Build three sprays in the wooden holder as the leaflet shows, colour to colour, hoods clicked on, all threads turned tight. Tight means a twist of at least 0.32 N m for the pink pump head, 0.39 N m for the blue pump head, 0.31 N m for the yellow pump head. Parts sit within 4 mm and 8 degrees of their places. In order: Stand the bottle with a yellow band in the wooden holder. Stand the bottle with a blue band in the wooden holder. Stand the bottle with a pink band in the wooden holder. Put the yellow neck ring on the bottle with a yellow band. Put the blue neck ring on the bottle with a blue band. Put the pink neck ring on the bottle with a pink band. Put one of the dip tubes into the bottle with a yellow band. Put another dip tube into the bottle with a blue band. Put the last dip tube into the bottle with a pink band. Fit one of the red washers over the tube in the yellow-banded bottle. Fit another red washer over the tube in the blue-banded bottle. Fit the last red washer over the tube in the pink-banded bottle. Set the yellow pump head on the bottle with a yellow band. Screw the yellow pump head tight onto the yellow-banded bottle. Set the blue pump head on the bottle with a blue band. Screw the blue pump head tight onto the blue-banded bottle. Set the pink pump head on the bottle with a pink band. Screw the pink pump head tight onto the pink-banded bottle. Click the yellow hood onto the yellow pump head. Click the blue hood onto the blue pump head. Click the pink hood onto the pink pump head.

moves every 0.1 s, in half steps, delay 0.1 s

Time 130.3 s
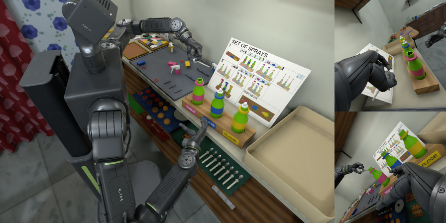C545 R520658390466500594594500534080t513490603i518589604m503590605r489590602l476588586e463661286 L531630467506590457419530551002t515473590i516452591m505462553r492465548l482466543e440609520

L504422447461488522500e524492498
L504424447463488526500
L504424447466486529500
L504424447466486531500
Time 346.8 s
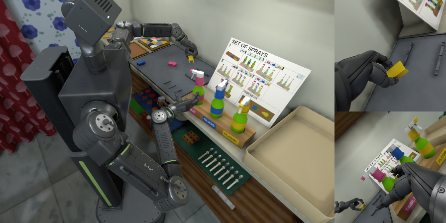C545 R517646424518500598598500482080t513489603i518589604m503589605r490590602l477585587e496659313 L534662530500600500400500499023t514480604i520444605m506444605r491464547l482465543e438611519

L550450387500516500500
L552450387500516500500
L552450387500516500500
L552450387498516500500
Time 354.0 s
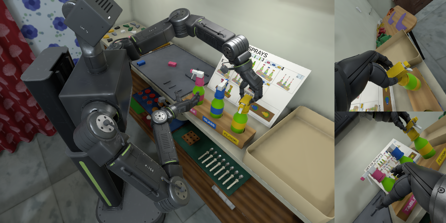C545 R517646424518500598598500482080t513489603i518589604m503589605r490590602l477585587e496659313 L573628392500600500423500564023t512480604i519444605m504444605r491464547l482465543e511584468

hold
hold
hold
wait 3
L496498499500522498500
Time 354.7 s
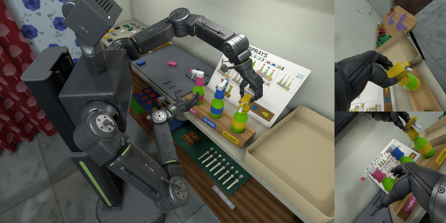C545 R517646424518500598598500482080t513489603i518589604m503589605r490590602l477585587e496659313 L573628392500600500423500564023t512480604i519444605m504444605r491464547l482465543e511584468

L498500500500542498500
L498500500498558498500t502474491m501512495
L500500502498562500500
L498500502498562500500
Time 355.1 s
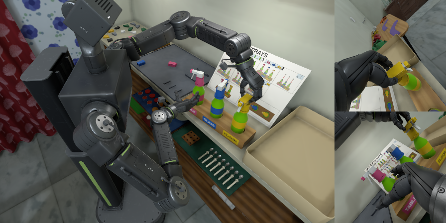C545 R517646424518500598598500482080t513489603i518589604m503589605r490590602l477585587e496659313 L573628392501600500442501581023t512480604i519444605m505444605r491464547l482465543e513590469

L498498500500562500500
L498498500500564500500e517528463
L498500498500562500500
L498500500500554498500
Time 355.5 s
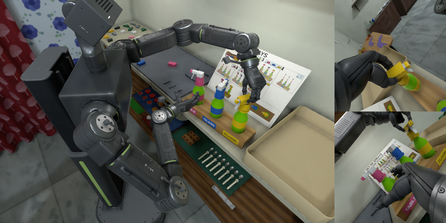C545 R517646424518500598598500482080t513489603i518589604m503589605r490590602l477585587e496659313 L573628393500600499476501597023t512480604i520445605m506444605r491464547l482465543e515595464

L498500500500544498500e509504462
L498504500500528500500
L498506498
L498506500e501496492
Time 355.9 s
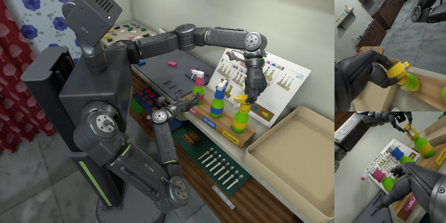C545 R517646424518500598598500482080t513489603i518589604m503589605r490590602l477585587e496659313 L573628392500600499501501600023t512480604i520445605m506444605r491464547l482465543e517596459

hold
hold
hold
hold
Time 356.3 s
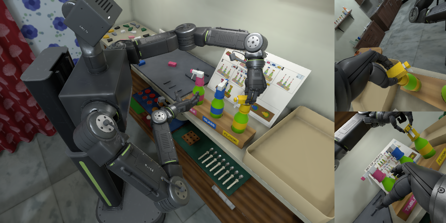C545 R517646424518500598598500482080t513489603i518589604m503589605r490590602l477585587e496659313 L573629393500600499502501600023t512480604i520445605m506444605r491464547l482465543e517595459

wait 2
Lt503476492i499512496
Lt501488497i499506498m499506498
L496498501t500501500i499500500m500500501
Li500499500m500499500
Lt500501500i500498500m500498500
L498498500t500501500i500498500m500498500
L498496500t500503500i500497500m500497500
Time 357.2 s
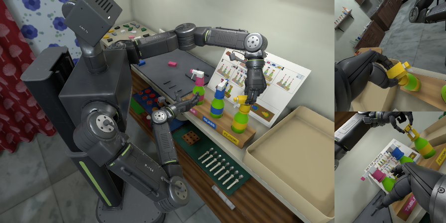C545 R517646424518500598598500482080t513489603i518589604m503589605r490590602l477585587e496659313 L573629393500600499501501600028t511482604i520442605m506441605r491464547l482465543e517595459

L498490498t501507500i500492500m500492500r500502502l500500502
L498484498t501511500i500487500m500487500r500501505l500502504
L496474499t501510500i500488500m500488500r500501504l500501503
L496468501500498498500l501502504e499478494
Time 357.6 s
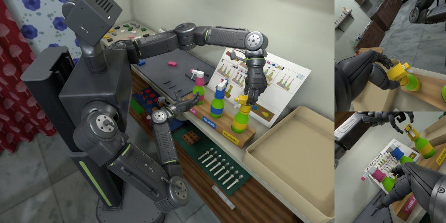C545 R517646424518500598598500482080t513489603i518589604m503589605r490590602l477585587e496659313 L573627392500600499501501600050t512492604i520430605m506429606r491466551l481466546e517594458

L498472502500492500500m499497500r500500502l501501503e497472496
L503480504502484500500e492472503
L503486504502480500500r500500502e495482507
L502490502502474500500r500500502l500500501e496488511
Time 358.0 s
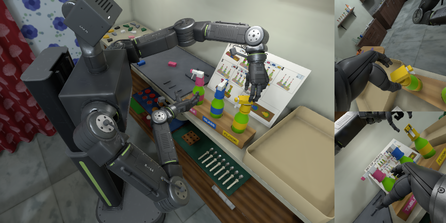C545 R517646424518500598598500482080t513489603i518589604m503589605r490590602l477585587e496659313 L574623393500600500494500600055t512495604i520427605m505427606r491466553l482467549e515589459

L500494502500458500500e490488528
L500496502500436500500t500499500r500500502
L498496500500412500500
L496496499500396498500
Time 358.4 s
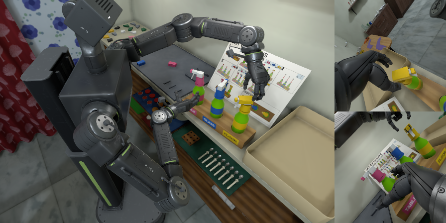C545 R517646424518500598598500482080t513489603i518589604m503589605r490590602l477585587e496659313 L574622393499600501459499591055t512495604i520427605m505427606r491466555l482467550e513585465

L496498499500386498500
L496498499498384498500e468408472
L498498498498382498500
L498496498498382498500
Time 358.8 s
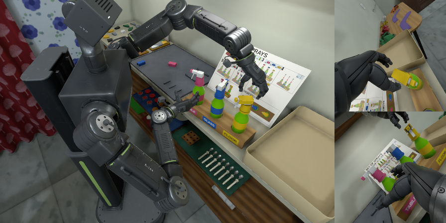C545 R517646424518500598598500482080t513489603i518589604m503589605r490590602l477585587e496659313 L574622393499600500410499544055t512494604i520427605m505427606r491466555l482467550e507570462

L498496500500382500500e498464419
L500496500502380500500
L500498500502380500500e506492394
L498498498502382498500e503496382
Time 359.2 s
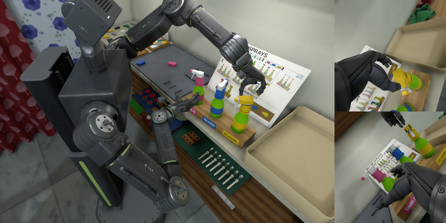C545 R517646424518500598598500482080t513489603i518589604m503589605r490590602l477585587e496659313 L574622393499600499404499473055t512494604i520427605m505427606r491466555l482467550e506564448

L496498499502394500500e494500380
L493500497502410500500e484498377
L495498497502440500500e482498408
hold
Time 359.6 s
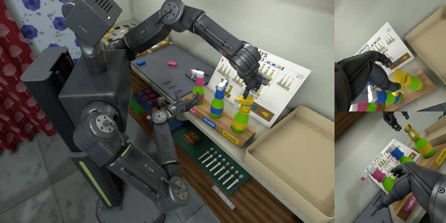C545 R517646424518500598598500482080t513489603i518589604m503589605r490590602l477585587e496659313 L574622393500600499433499426055t512494604i520427605m505427606r491466556l482467550e504563428

L496496501
hold
hold
hold
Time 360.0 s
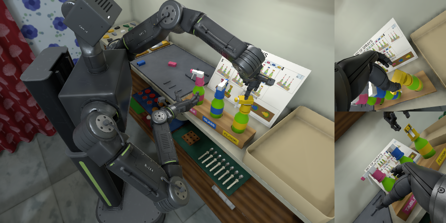C545 R517646424518500598598500482080t513489603i518589604m503589605r490590602l477585587e496659313 L574622393500600500436500423055t512494604i520427605m505427606r491466556l482467550e504563426

hold
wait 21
L496516503t500495500i500505500m500505500
L496532503e515520508
L496540503t500495500i500505500m500505500e518526511
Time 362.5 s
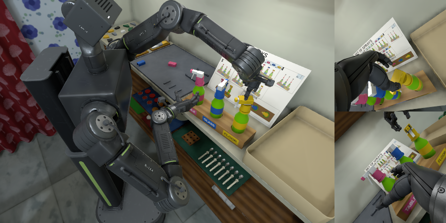C545 R517646424518500598598500482080t513489603i518589604m503589605r490590602l477585587e496659313 L574624393500600500436500423048t513491604i520431605m505430606r491466556l482467550e504564427

L498536502t500495500i500505500m500505500e518524510
L498522502t500496500i500505500m500505500e511516504
L496510501t500496500i500505500m500506500
Lt500499500i500502500m500506500
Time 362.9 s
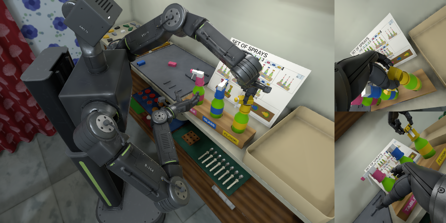C545 R517646424518500598598500482080t513489603i518589604m503589605r490590602l477585587e496659313 L574629393500600500436500423038t513487604i520436605m505436606r491466556l482467550e506567428

Lt500501500i500499500m500506500
L498500502i500499500m500506500
Lm500506500
Lm500506500
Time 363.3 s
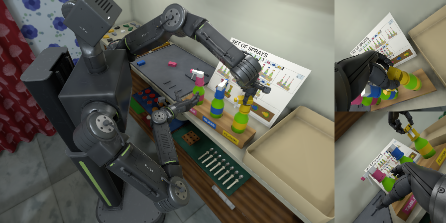C545 R517646424518500598598500482080t513489603i518589604m503589605r490590602l477585587e496659313 L574629393500600500436500423036t513488605i520435605m505444606r491466556l482467550e506567428

Lm500506500
L496494501t500495500i500502500m500502499
L498492500500502500500t501483498i499508499m500506497r500500498l500500499
L498492500500512500500t502473494i499512498m500510495l501500498
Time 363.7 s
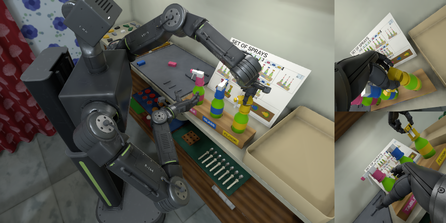C545 R517646424518500598598500482080t513489603i518589604m503589605r490590602l477585587e496659313 L574629393500600500436500423032t513486605i520437605m505446606r491466555l482467550e506567428

L496494503500524500500t502473492i499512497m500513493r500500497e507500531
L494496503500532500500t502473492i499515497m499515493l501499498
L494498503500534500500m499517493r500500498l501500498e507500546
L496498501500532500500r500500498l500500498
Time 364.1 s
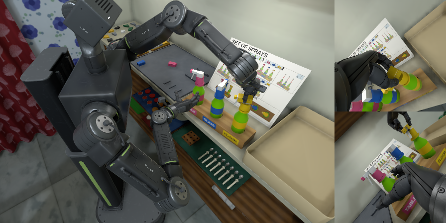C545 R517646424518500598598500482080t513489603i518589604m503589605r490590602l477585587e496659313 L574628393500600500424500435027t512483604i520440605m505447605r491466552l483467547e507566434

L496498501500526500500i499513497m499516493r500500498l500500498e497492523
hold
Lt504473491i498511497r500500498l500499498
hold
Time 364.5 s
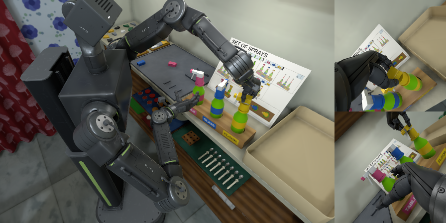C545 R517646424518500598598500482080t513489603i518589604m503589605r490590602l477585587e496659313 L574628393500600500417500444027t512484605i520441605m505447606r492466550l482466545e506564437

hold
Lr500499498l500499499
hold
hold
hold
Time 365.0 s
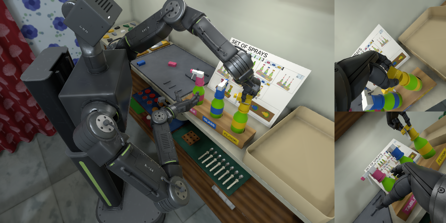C545 R517646424518500598598500482080t513489603i518589604m503589605r490590602l477585587e496659313 L574628393500600500417500444027t513483604i519440605m505447606r492465548l482465543e506564437

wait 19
L500498500500510498500
L502498500499520496500
L502496502500524498500
L502498500500520498500
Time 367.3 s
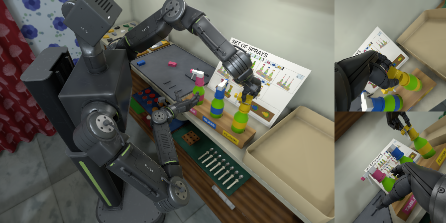C545 R517646424518500598598500482080t513489603i518589604m503589605r490590602l477585587e496659313 L574628393501600500412501452027t513483604i519440605m505447606r492465548l482465543e506564439

L500502500498512500500
L498508500
L498508500500502500500
hold
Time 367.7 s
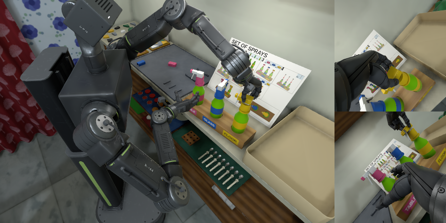C545 R517646424518500598598500482080t513489603i518589604m503589605r490590602l477585587e496659313 L575629393501600500410501457027t513483604i519440605m505447606r492465548l482465543e507564441

hold
hold
hold
hold
hold
L498502502
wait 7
Lt502473492i500512497r500499499
hold
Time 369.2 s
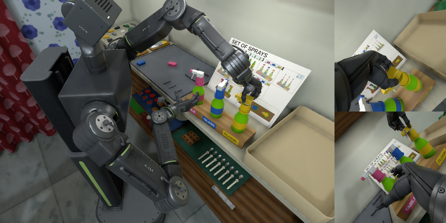C545 R517646424518500598598500482080t513489603i518589604m503589605r490590602l477585587e496659313 L575630393501600500410501457027t513483604i519440605m505447606r492465548l482465543e507565441

hold
hold
hold
hold
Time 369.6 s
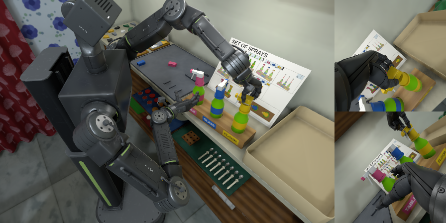C545 R517646424518500598598500482080t513489603i518589604m503589605r490590602l477585587e496659313 L575630393501600500410501457027t512484604i520440605m505447606r492464547l482465543e507565441

hold
hold
hold
hold
Lt504473492r500499500
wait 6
L498500500
L498498500t505473492m499516492
L498494500500502500500
L498494500500514500500
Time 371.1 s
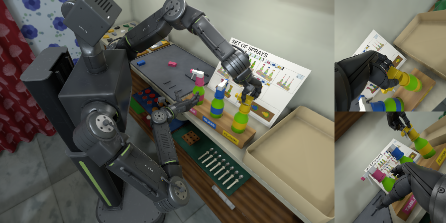C545 R517646424518500598598500482080t513489603i518589604m503589605r490590602l477585587e496659313 L575629393501600500410501457027t512484604i521440605m504448606r492464547l482465543e507565441

L498494500500526500500i498512497m501514493e505510536
L496496503500532500500
L496498503500528500500e510520541
L498502502500518498500
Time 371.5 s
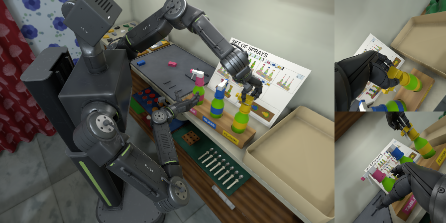C545 R517646424518500598598500482080t513489603i518589604m503589605r490590602l477585587e496659313 L575629393501600500405501470027t514484604i520440605m505449605r492464547l482465543e508566447

L498508500e511522519
hold
L498504500
Lt501473492
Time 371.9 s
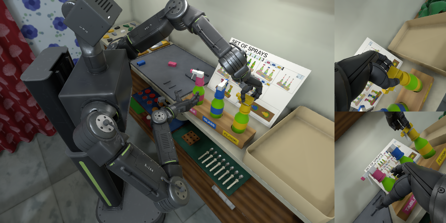C545 R517646424518500598598500482080t513489603i518589604m503589605r490590602l477585587e496659313 L575630393502600500403502476026t515484604i520440605m505449605r492464547l482465543e509568449

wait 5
Lt500473492
hold
hold
hold
hold
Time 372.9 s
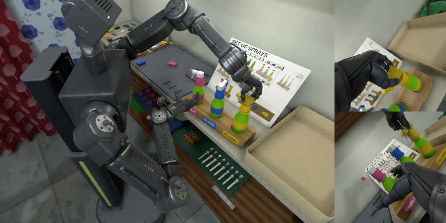C545 R517646424518500598598500482080t513489603i518589604m503589605r490590602l477585587e496659313 L575630393502600500403502476026t514484604i520441605m505449605r492464547l482465543e509568449

hold
hold
hold
hold
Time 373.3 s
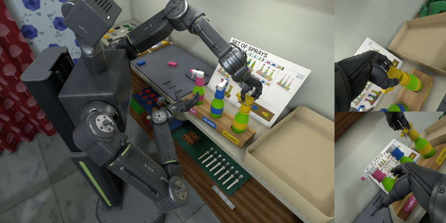C545 R517646424518500598598500482080t513489603i518589604m503589605r490590602l477585587e496659313 L575630393502600500403502476026t513484604i520441605m505448605r492464547l482465543e509568449

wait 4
Lt500473492
hold
hold
hold
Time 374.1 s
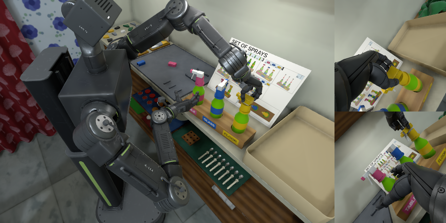C545 R517646424518500598598500482080t513489603i518589604m503589605r490590602l477585587e496659313 L575630393502600500403502476026t513484604i520441605m505448605r492464547l482465543e509568449

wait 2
L498500500
L496496501
L494496501498502502500
hold
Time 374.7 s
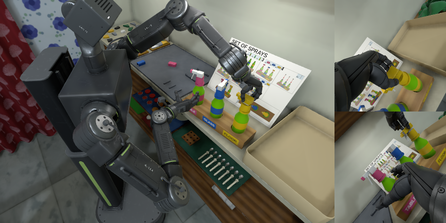C545 R517646424518500598598500482080t513489603i518589604m503589605r490590602l477585587e496659313 L575629393501600500403501476026t512484604i520441605m505448605r492464547l482465543e509568449

L494498501
L494500501
L496504501
L498506500
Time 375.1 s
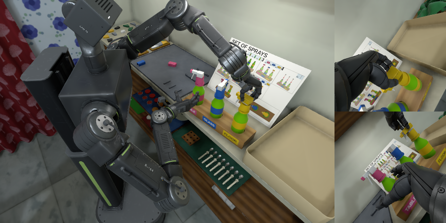C545 R517646424518500598598500482080t513489603i518589604m503589605r490590602l477585587e496659313 L574629393501600499403500477026t511483604i520441605m505448605r492464547l482465543e509568450

L498506500
L498506500
hold
hold
Lt504473492i499510497
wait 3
